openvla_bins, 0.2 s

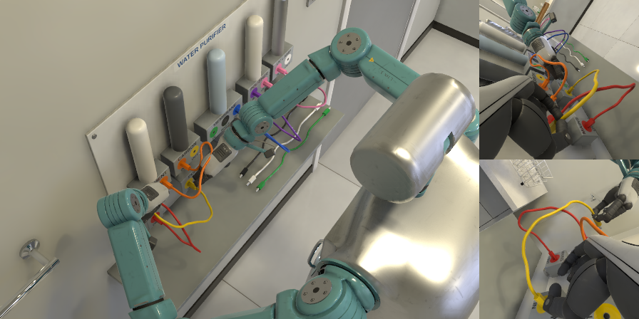R -92 53 1422, -39 48 79, -64 48 -60, 7, tips 18 31 106, 18 63 108, 7 44 74. L -207 123 1267, -23 45 86, -55 67 -50, 0, tips 18 -38 107, 19 -53 109, 6 -45 62. Base. Camera 2273, 0 -58 -81

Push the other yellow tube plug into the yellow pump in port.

136 111 101 126 130 128 19 128 128 128 128 128 128 128 128 128 130 127 129 128 128 128 0 128 128 128 128 128 128 128 128 128 128 128 128
